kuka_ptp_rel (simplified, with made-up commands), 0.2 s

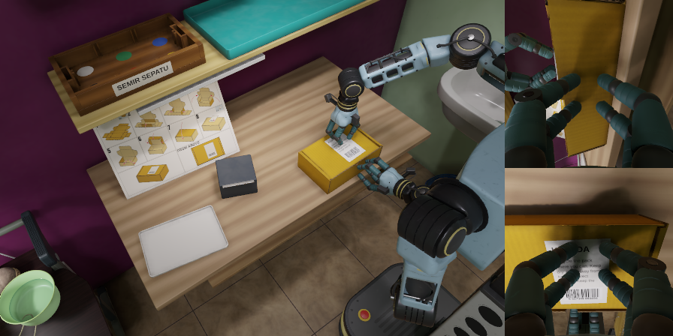R joints 102 5 -123 70 114 -65 146, 523 -21 852, 0 0 -100, 0 -100 0, 22, tips 19 -19 131, 19 19 131, -19 19 131, -19 -19 131. L joints -16 6 -56 108 -76 -59 73, 394 -12 806, 95 0 -31, -31 0 -95, 18, tips 19 17 131, 19 -17 131, -19 -17 131, -19 17 131. Torso joints 658. Base. Camera -45 689 1786, 53 -33 -78, -58 -81 -5

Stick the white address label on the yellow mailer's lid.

R: GRIP(22.2)
L: PTP_REL {A1 0.12, A2 -0.13, A3 0.04, A4 -0.21, A5 0.05, A6 0.04, A7 0.02}
L: GRIP(17.9)
